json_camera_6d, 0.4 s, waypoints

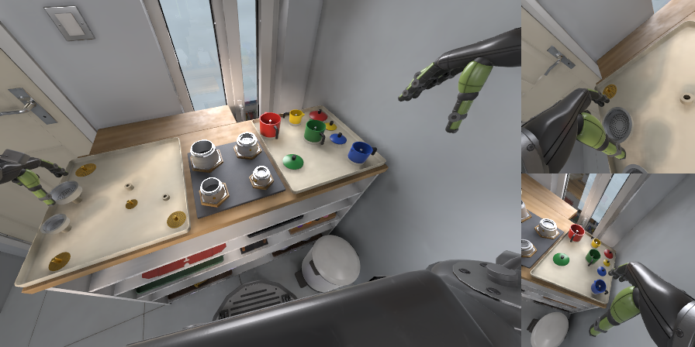R 335 -129 349, 0 64 77, -20 -75 62, 96, tips 15 -12 123, 21 106 124, 4 106 125, -13 107 122, -28 104 102. L -597 38 505, 1 62 78, 40 72 -57, 94, tips 15 8 124, 24 -101 125, 7 -101 125, -10 -40 66, -21 -39 59. Base. Camera 500, 0 -64 -77
{"right": {"position": [0.335, -0.129, 0.349], "rotation": [-0.979, 0.157, -0.131, -0.204, -0.754, 0.624], "gripper": 0.096, "thumb": [0.015, -0.012, 0.123], "index": [0.021, 0.106, 0.124], "middle": [0.004, 0.106, 0.125], "ring": [-0.013, 0.107, 0.122], "little": [-0.028, 0.104, 0.102]}, "left": {"position": [-0.597, 0.038, 0.505], "rotation": [0.915, -0.319, 0.245, 0.402, 0.716, -0.571], "gripper": 0.094, "thumb": [0.015, 0.008, 0.124], "index": [0.024, -0.101, 0.125], "middle": [0.007, -0.101, 0.125], "ring": [-0.010, -0.040, 0.066], "little": [-0.021, -0.039, 0.059]}, "base": [0.000, 0.000, 0.000]}

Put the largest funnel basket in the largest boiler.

{"right": {"position": [0.335, -0.129, 0.349], "rotation": [-0.979, 0.157, -0.132, -0.205, -0.754, 0.624], "gripper": 0.096, "thumb": [0.015, -0.012, 0.123], "index": [0.021, 0.106, 0.124], "middle": [0.004, 0.106, 0.125], "ring": [-0.013, 0.107, 0.122], "little": [-0.028, 0.104, 0.102]}, "left": {"position": [-0.597, 0.052, 0.524], "rotation": [0.915, -0.320, 0.245, 0.402, 0.716, -0.571], "gripper": 0.094, "thumb": [0.015, 0.008, 0.125], "index": [0.024, -0.101, 0.125], "middle": [0.006, -0.101, 0.126], "ring": [-0.010, -0.040, 0.066], "little": [-0.021, -0.039, 0.059]}, "base": [0.000, 0.000, 0.000]}
